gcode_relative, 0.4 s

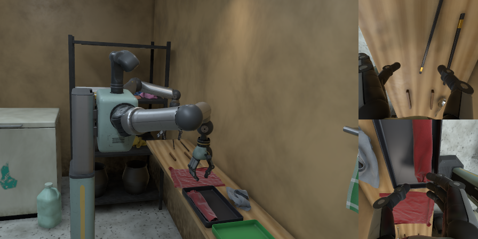R 413 -291 117, 0 0 -100, -100 -2 0, 34, tips 0 -27 145, 23 25 147, 0 25 147, -23 25 147. L 492 471 66, -3 -1 -100, 99 -12 -3, 82, tips 0 53 145, 23 -100 131, 0 -47 146, -23 -101 130. Base. Camera -113 -1521 691, 30 93 -23, 95 -30 6

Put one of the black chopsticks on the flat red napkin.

T1 G91 G1 X0.0 Y0.0 Z0.0 A0.0 B0.0 C0.0 S34.6
T2 G91 G1 X7.4 Y10.2 Z-9.3 A-0.1 B0.2 C-1.8 S65.8
T2 M100 (thumb) 0.0 -7.6 -2.8
T2 M100 (index) 0.0 -2.0 -1.0
T2 M100 (middle) 0.0 2.5 -7.2
T2 M100 (ring) 0.0 -4.0 -2.0
